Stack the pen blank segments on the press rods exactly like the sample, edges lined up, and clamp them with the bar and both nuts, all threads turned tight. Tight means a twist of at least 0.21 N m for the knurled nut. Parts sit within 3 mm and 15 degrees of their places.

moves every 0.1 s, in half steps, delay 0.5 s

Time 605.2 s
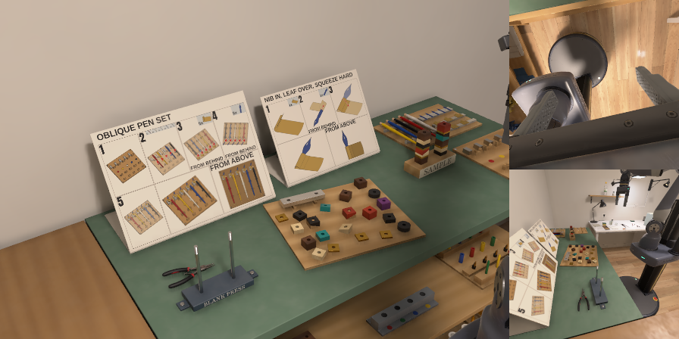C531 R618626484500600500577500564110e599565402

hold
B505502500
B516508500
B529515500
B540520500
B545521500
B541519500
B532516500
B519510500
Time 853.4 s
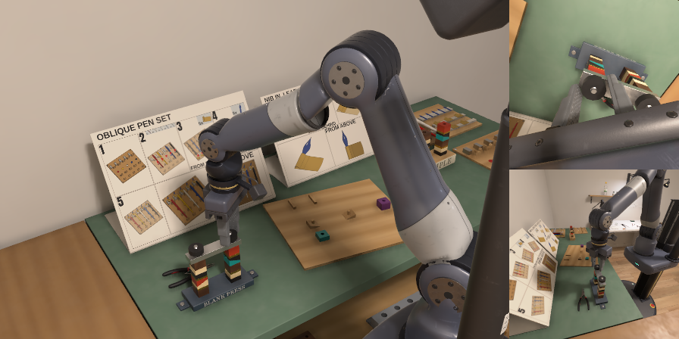C531 R477686488500600500473500404038e535578450

R504500499500382500500
R504500499500384498500
R502498500500382498500
R500498500498382500500
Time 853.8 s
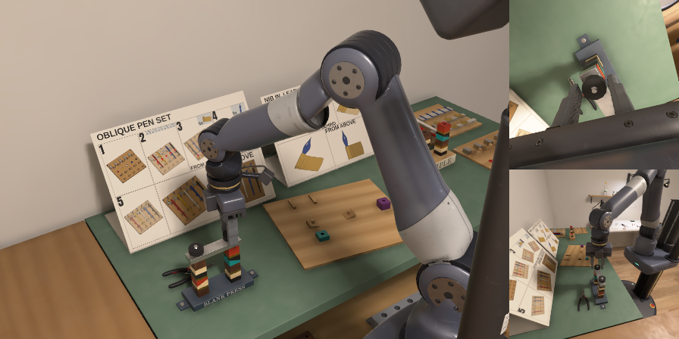C531 R477686488500600500544500410038e536578450

R502498500498382500500
R502498502500384500500
R502498500500384500500
R502500500500382500500
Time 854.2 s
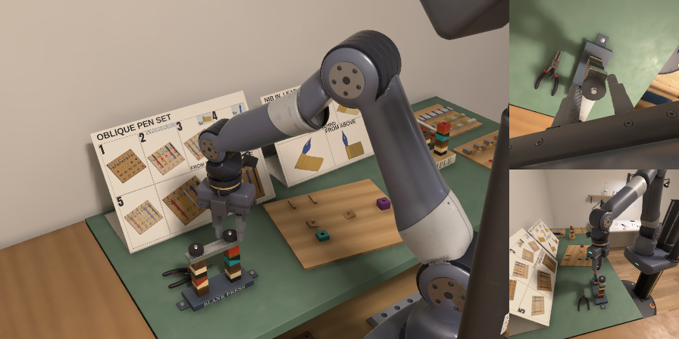C531 R477686488500600500598500478038e536578450

R502500500500382500500
R502498500500384500500
R502498500500384500500
R502498500500384500500
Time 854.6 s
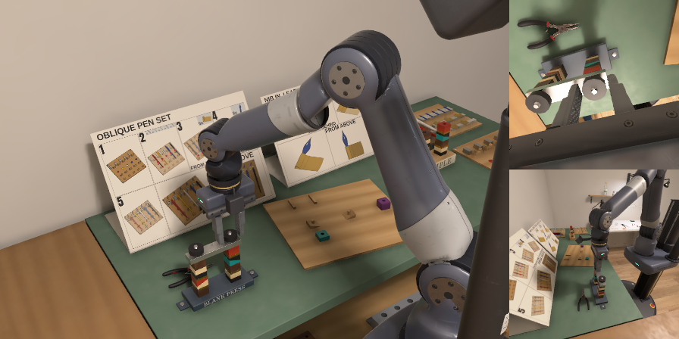C531 R477686488500600500570500571038e536578450

R502500500500382500500
R502500500500382498500
R504498499500384498500
R502498500500384500500
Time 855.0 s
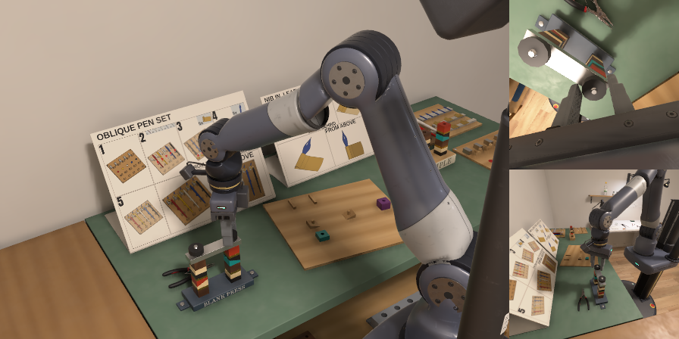C531 R477686488500600500500500600038e536578450

R502498500500382500500
R502498500500384500500
R502498500498384500500
R502500500498382500500
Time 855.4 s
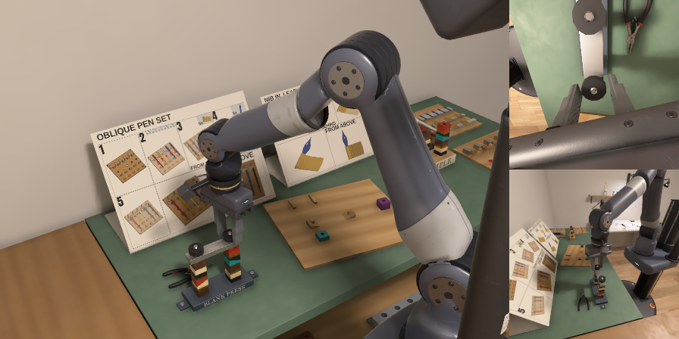C531 R477686488501600500415500553038e535578450

R502500502500408500462
R502498500500458500500
R502498500
hold
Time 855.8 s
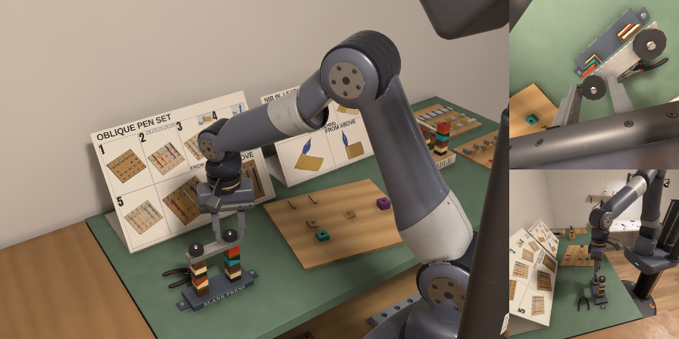C531 R477686488500600500402500478038e535578450

R502498500500526500500
R502498500500570502500
R502498500500600502500
R502498500500606500500
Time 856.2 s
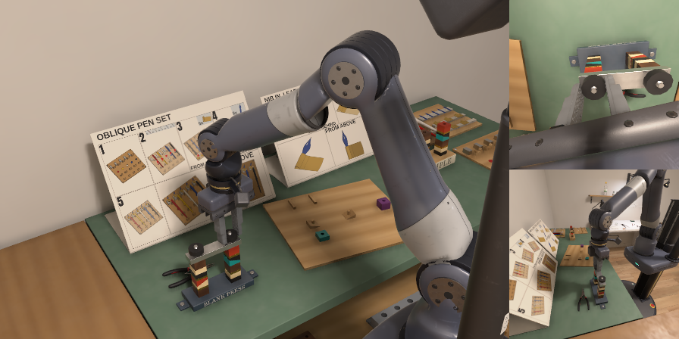C531 R477686488500600500427500431031e535578450

R502498500500608500500
R502498500500610500500
R502498500500610500500
R502498500502610500500
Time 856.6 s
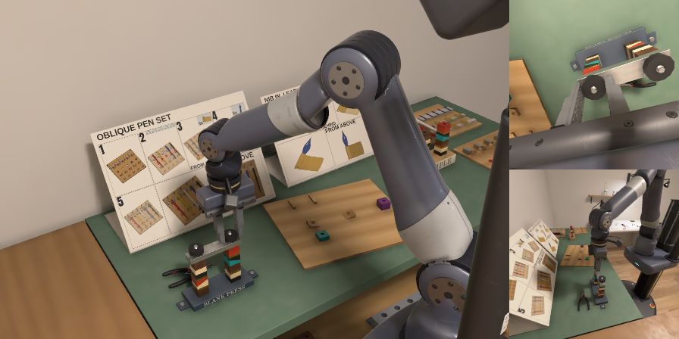C531 R477686488500600500404500471030e535578450

R502498500502608500500
R500498500500610500500
R500498500500610502500
R500498500500608502500
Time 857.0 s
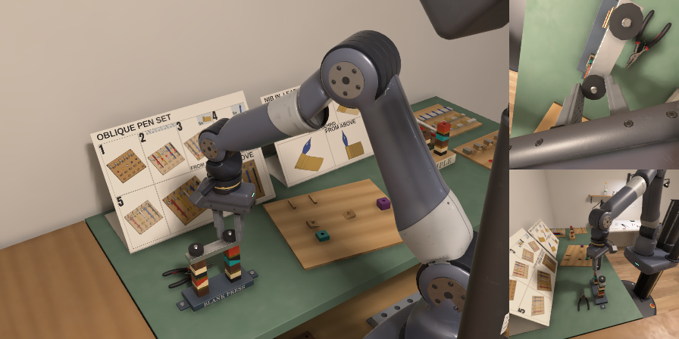C531 R477686488500600500409500542030e535578450

R500498500502610502500
R500498500502612502500
R500498500502608502500
R500498502502610500500
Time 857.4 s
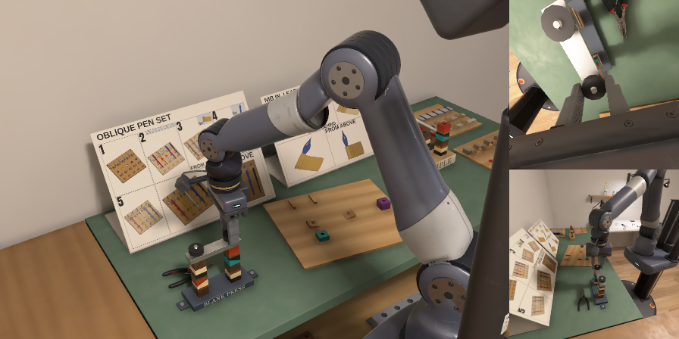C531 R477686488501600500471500596030e535578450

R500498502502608500500
R502498500500610502500
R504498497500612502500
R502500498500612500500
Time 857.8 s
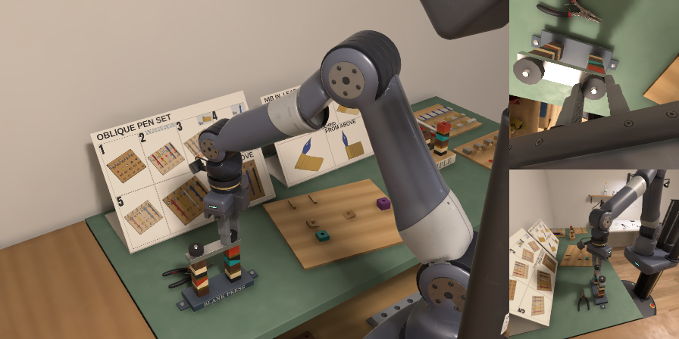C531 R477686488500600500560500580030e535578450

R502500498500612500500
R502500498500612502500
R502500498500612502500
R500500498500612500500
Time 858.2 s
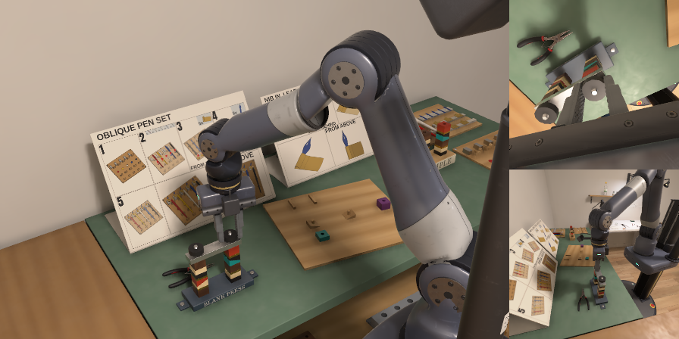C531 R477686489500600500598500521029e535578450

R502500500500590500500
R502498500500544500500
R502498500500512500500
hold
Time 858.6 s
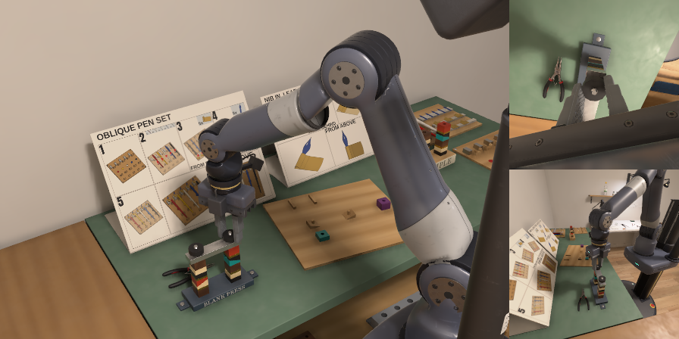C531 R477686488500600500575500434031e535578450

hold
R502498500500522500500
R502498500500544500500
R502498500500552502500
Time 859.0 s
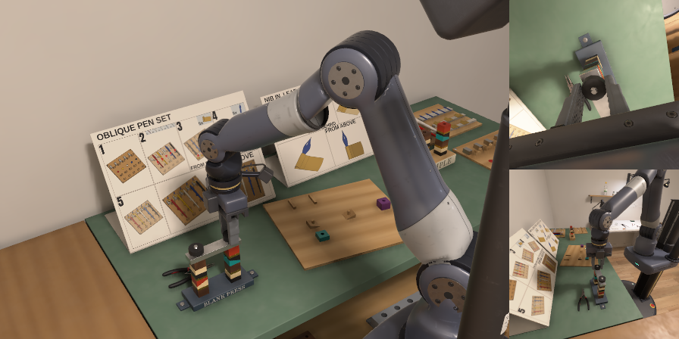C531 R477686488500600500543500410030e535578450

R502498502500548502500
R502498502500532500500
hold
hold
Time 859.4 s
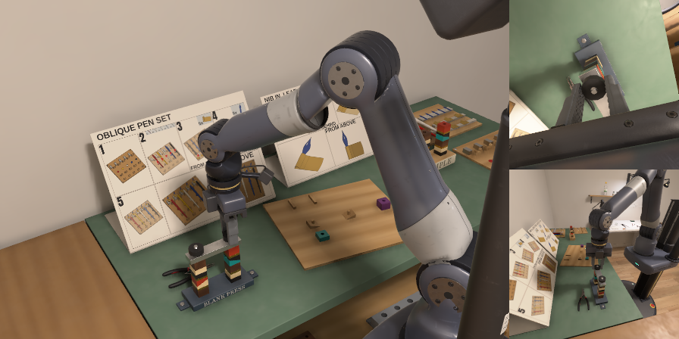C531 R477686488500600500532500405030e535578450

R502498500502526500500
R502498500502546500500
R502498500500554500500
R502498500500552500500
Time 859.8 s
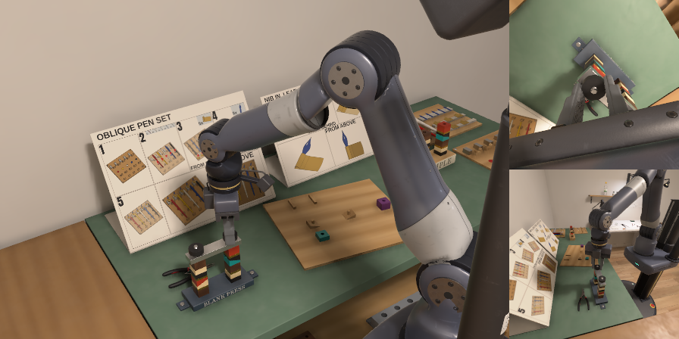C531 R477686488500600500506500400029e535578450

R502498500502534500500
hold
hold
R502498500500504500510
